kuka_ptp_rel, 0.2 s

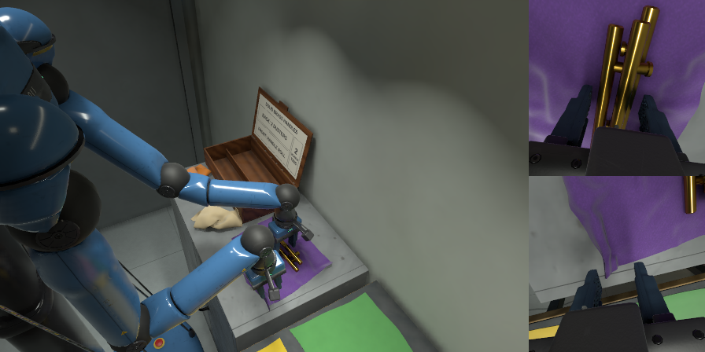R joints 1 -4 119 0 -106 -88, 426 -219 67, 15 0 -99, 99 -4 15, 40. L joints -33 38 50 0 -88 127, 557 -90 15, 0 0 -100, 100 7 0, 56. Torso joints 789. Base. Camera 171 -632 880, 38 66 -65, 87 -50 0

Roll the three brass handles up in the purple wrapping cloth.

R: PTP_REL {A1 0.13, A2 0.52, A3 -0.41, A4 0.02, A5 -0.12, A6 -0.12}
L: PTP_REL {A1 0.11, A2 -0.35, A3 2.29, A4 0.00, A5 -1.94, A6 -0.11}
